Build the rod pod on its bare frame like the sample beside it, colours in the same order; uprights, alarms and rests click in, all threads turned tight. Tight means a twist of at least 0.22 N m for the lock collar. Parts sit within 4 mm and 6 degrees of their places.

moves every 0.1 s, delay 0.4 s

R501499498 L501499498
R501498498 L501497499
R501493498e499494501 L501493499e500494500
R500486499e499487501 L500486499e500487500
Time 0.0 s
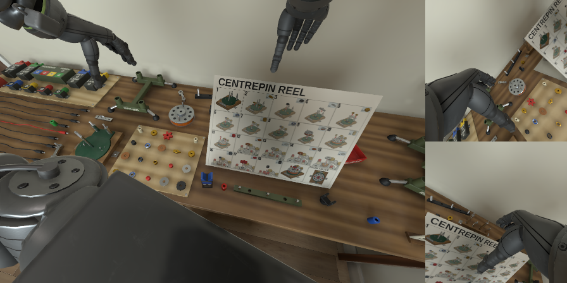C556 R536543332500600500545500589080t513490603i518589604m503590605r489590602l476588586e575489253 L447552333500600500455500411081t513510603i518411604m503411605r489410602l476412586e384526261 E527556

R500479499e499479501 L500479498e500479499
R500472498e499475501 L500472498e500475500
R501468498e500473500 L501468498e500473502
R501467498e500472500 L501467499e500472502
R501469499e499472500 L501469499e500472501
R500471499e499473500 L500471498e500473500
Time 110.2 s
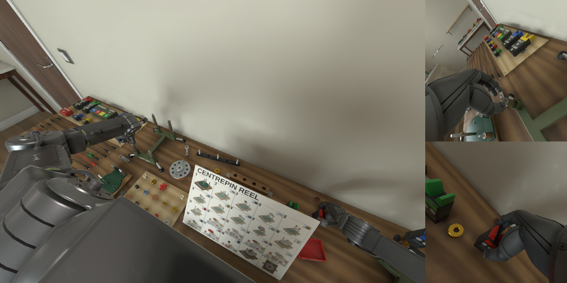C550 R617679298499600500536500593041t513512604i520566605m505566605r492534556l482533550e619585221 L396656379500600499591500458021t512477604i520444605m506444605r492466556l482467550e400577304 E528550

Rt500504500i500496500m500495500
Ri500496500m500495500
Rt500503500i500496500m500495500
Rt500499500i500496500m500499500
Rt500503500i500499500m500498499
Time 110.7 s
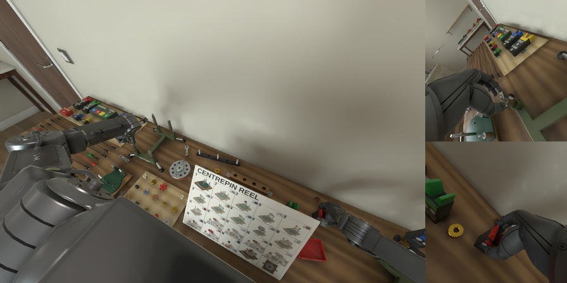C550 R617679298499600500536500593029t513518604i520560605m505560605r492534556l482533550e619585221 L396656379500600499591499458021t512477604i520444605m506444605r492466556l482467550e400577304 E528550

Rt501511498i499497499m500496498r500500498l500501499
Rt501517496i499495498m500493497l500500498
Rt501517495i499493498r500500497
Ri499492498m499491497l501500498
Rt501516496r500500498l501500498
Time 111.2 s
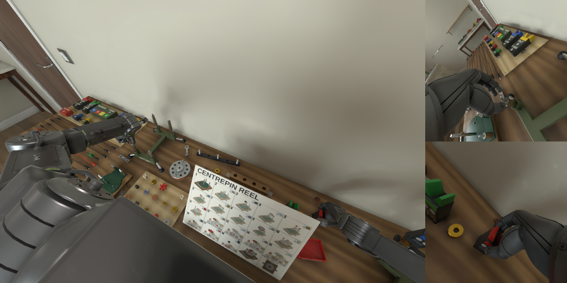C550 R617679298500600500536500593025t513518605i520556605m505556605r492534556l482533550e619585221 L396656379500600499591500458021t512477604i520444605m506444605r492466556l482467550e400577304 E528550

Rr500500498
Rr500500498l500500498
hold
Rr500500498l500500498
hold
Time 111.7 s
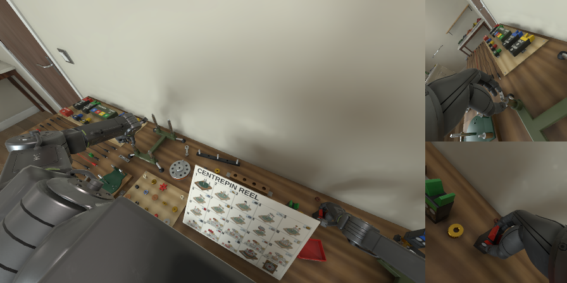C550 R617679298500600500536500593023t513521604i519556605m505556605r492534552l483533547e619585221 L396656379500600499591500458021t512477604i520444605m506444605r492466556l482467550e400577304 E528550

E493501
Rr500501498l500501499 E473502
E443504
E409505
E379507
E357509
E346509
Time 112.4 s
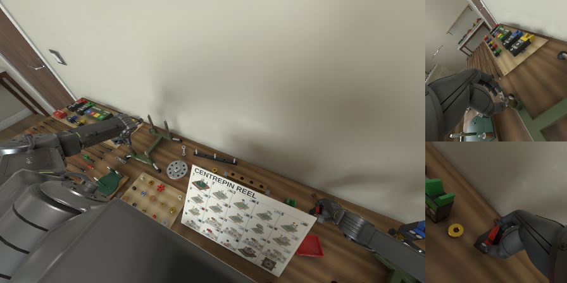C551 R614679304500600500531500595023t513520604i519556605m505556605r492534548l482533544e619585227 L389656374500600499593500463021t512477604i520444605m506444605r492466556l482467550e397577299 E525550

E347509
E359508
E383507
E415505
E450503
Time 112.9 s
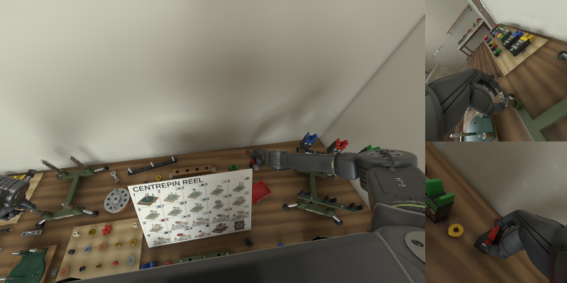C553 R546678358500600500467500594023t513520604i519556605m505556605r492534548l482534543e597584300 L325656275501600499596500528021t512477604i520444605m506444605r492466556l482467550e377576221 E488553

Rt500516495i500492498m500492497r500501499l500501499
hold
hold
hold
hold
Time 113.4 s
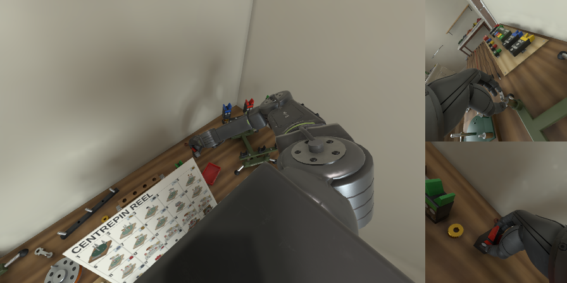C554 R478677363500600500425500566023t513520604i519556605m505556605r492535548l482534543e551584339 L326655183501600500570500571021t512477604i520444605m506444605r492466556l482467550e398576161 E458554

hold
R506491495500499500500
R513483489500498500500
R527475478500496500500e542492493
R541472468500495500500e561496482
R551470460500493500500e573499470
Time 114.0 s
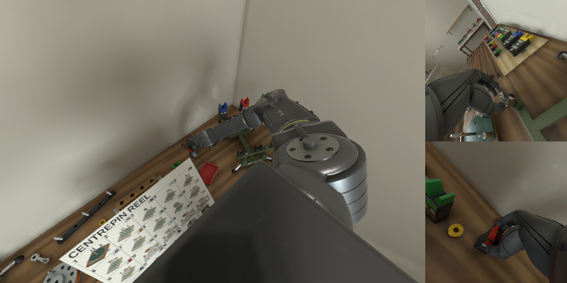C555 R475677363500600500423500564023t512520604i520556605m505556605r492535547l482535542e549584340 L327655180501600500569500573021t512477604i520444605m506444605r492466556l482467550e400576159 E457554

R556470456500492501500e574496463
R552475457500492500500e566498459
R546481459500493500500e557500456
R539488459500494500500e549506451
R536498454500495500500e545518437
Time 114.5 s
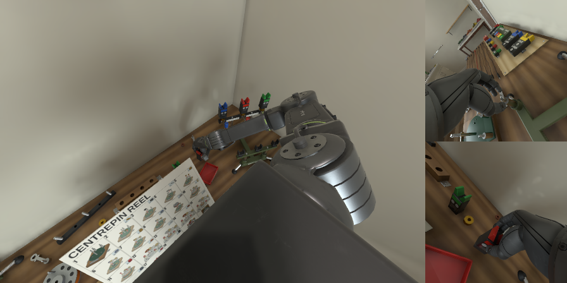C555 R488667352500600499420500560023t512520604i520556605m505556605r492535547l482535542e567581335 L327655180501600500569499573021t512477604i520444605m506444605r492466556l482467550e400575159 E457554

R536508449500496500500e541528422
R535519445500497500500t502516496r499501500e533536406
R532527444501498499500e521537398
R524531453e508532412
R515530467e499524437
